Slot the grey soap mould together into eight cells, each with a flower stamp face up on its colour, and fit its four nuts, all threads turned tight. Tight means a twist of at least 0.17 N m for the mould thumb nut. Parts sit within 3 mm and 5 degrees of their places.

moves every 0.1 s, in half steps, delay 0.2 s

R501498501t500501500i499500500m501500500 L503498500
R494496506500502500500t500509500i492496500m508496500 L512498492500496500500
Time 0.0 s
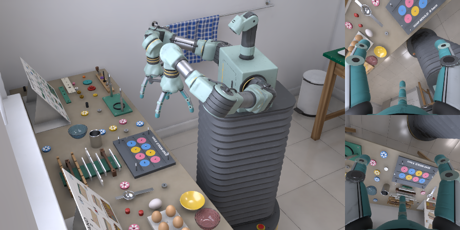C535 R475736648500600500527500404142t500418647i571541647m429541647e477694716 L499713575500600500473500596142t500582647i571459647m429459647e542672522

R481492512500506500500t500512500i490494500m510494500 L525498477500490500500
R457492521500514500500t500511500i491494500m509494500 L545498455500482500500
R430496534500522500500t500508499i491495499m509495499 L563496435500474500500
R404510547500530500500t500506500i491495500m509495500 L574496424500470500500
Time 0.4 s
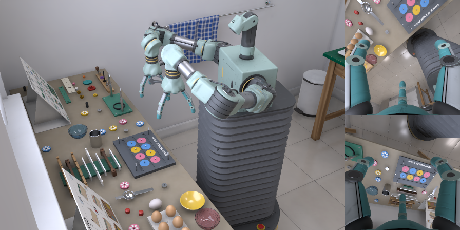C535 R473735649500600500525500403128t500428647i562536647m438536647e477693717 L501713572500600500470500595142t500582647i571459647m429459647e543673521

R384524558499534501500t500505500i491495500m509495500 L579498420500468500500
R377546562500536503500t500506500i490494500m510494500 L571498427500470500500
R378566560500536503500t500507500i490494500m510494500 L560498438500474500500
R391588554501532501500t500508500i490494500m510494500 L545498455499480499500
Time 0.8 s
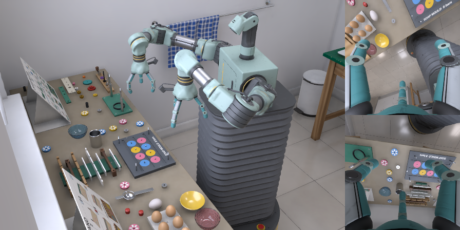C535 R456738657501600500507500400107t500436647i552530647m448530647e478694722 L513713559500600500453499588142t500582647i571459647m429459647e557675512

R404608547501528501500t500508500i490494500m510494500 L533498468499486499500
R423626538501522501500t500508500i490494500m510494500 L520498481499492499500
R440638530500518503500t500508500i490494500m510494500
R461640520499512501500t500508500i496497500m504497500
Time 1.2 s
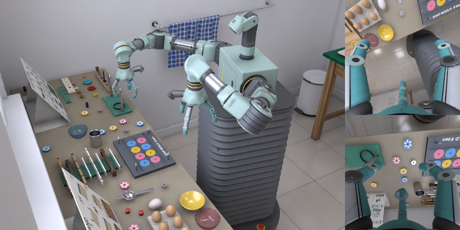C535 R436754667501600500488500401083t500445647i541523647m459523647e478702723 L521713550500600500442500582142t500582647i571459647m429459647e569678506

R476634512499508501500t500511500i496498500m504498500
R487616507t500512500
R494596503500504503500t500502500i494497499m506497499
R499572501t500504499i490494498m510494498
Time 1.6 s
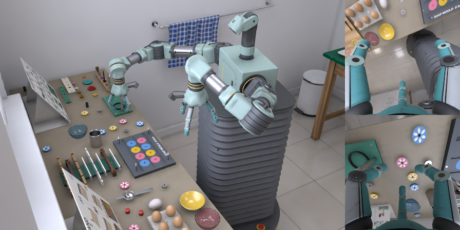C535 R429779670501600500480500402065t500456647i534519647m466519647e477717722 L521713550500600500442500581142t500582647i571459647m429459647e571678506

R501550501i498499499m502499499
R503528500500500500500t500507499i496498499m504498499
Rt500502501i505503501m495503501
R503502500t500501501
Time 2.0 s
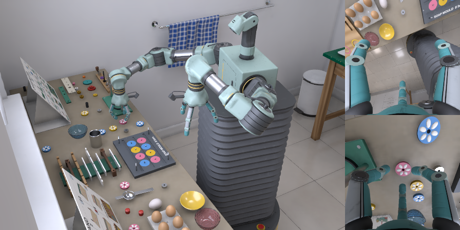C535 R428792671500600500479500402052t500461646i527516646m473516646e478726720 L522713550500600500442500581142t500582647i571459647m429459647e571678506

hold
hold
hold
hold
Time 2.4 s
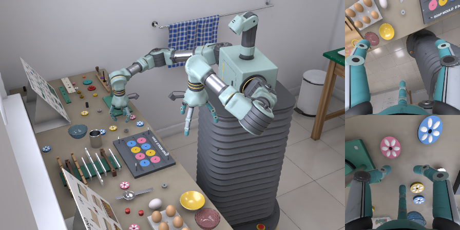C535 R428793670500600500479500402057t500463647i531518647m469518647e478727720 L521713550500600500442500581142t500582647i571459647m429459647e571678506

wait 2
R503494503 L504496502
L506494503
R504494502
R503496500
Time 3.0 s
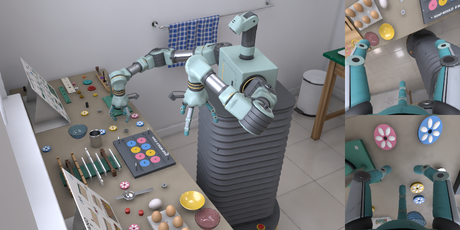C535 R428793671500600500479500402057t500463647i532518647m468518647e478727720 L522713550500600500442500581142t500582647i571459647m429459647e571678506

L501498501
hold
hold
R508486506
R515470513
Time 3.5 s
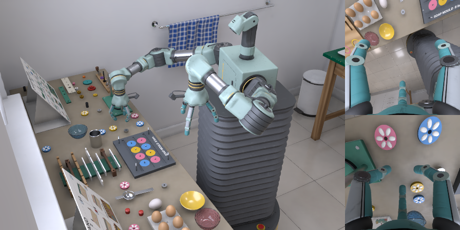C535 R428792671500600500479500402057t500463647i532518647m468518647e478726720 L522712550500600500442500581142t500582647i571459647m429459647e571678506

R534462533
R558470555
R572490567
R570508566
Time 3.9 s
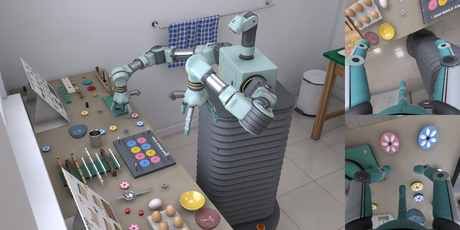C535 R432788674500600500479500402057t500463647i532518647m468518647e479724724 L522713550500600500442500581142t500582647i571459647m429459647e571678506

R553522547
R529530528
R511526509
hold
